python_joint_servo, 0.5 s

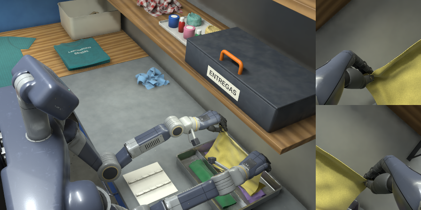R joints -18 44 27 67 18 -30 -36, 766 -130 179, 70 13 -71, 70 12 71, 0, tips 13 46 123, 23 50 126, 2 48 126, -13 47 122, -28 49 110. L joints -21 42 19 69 -6 -27 -6, 756 91 180, 70 -7 -71, -70 7 -71, 0, tips 16 -44 124, 22 -53 126, 6 -50 126, -13 -47 122, -28 -49 109. Torso joints 549. Base. Camera -1 -713 1126, 38 69 -62, 89 -45 4
right.servo_j([-0.311, 0.773, 0.467, 1.163, 0.318, -0.531, -0.625])
right.gripper.move(0.000)
right.move_thumb(0.013, 0.046, 0.123)
right.move_index(0.023, 0.050, 0.126)
right.move_middle(0.002, 0.048, 0.126)
right.move_ring(-0.013, 0.047, 0.122)
right.move_little(-0.028, 0.049, 0.110)
left.servo_j([-0.366, 0.730, 0.324, 1.202, -0.109, -0.467, -0.110])
left.gripper.move(0.000)
left.move_thumb(0.016, -0.044, 0.124)
left.move_index(0.022, -0.053, 0.126)
left.move_middle(0.006, -0.050, 0.126)
left.move_ring(-0.013, -0.047, 0.122)
left.move_little(-0.028, -0.049, 0.109)
torso.move(0.549)
base.move(0.000, 0.000, 0.000)

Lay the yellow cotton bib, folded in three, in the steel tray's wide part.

right.servo_j([-0.242, 0.830, 0.406, 0.962, 0.436, -0.408, -0.730])
right.move_thumb(0.019, 0.073, 0.108)
right.move_index(0.018, 0.031, 0.117)
right.move_middle(0.005, 0.039, 0.120)
left.servo_j([-0.317, 0.789, 0.305, 1.009, -0.083, -0.338, -0.133])
left.move_thumb(0.019, -0.075, 0.108)
left.move_index(0.019, -0.032, 0.117)
left.move_middle(0.005, -0.039, 0.120)
left.move_ring(-0.013, -0.048, 0.122)
left.move_little(-0.027, -0.049, 0.109)
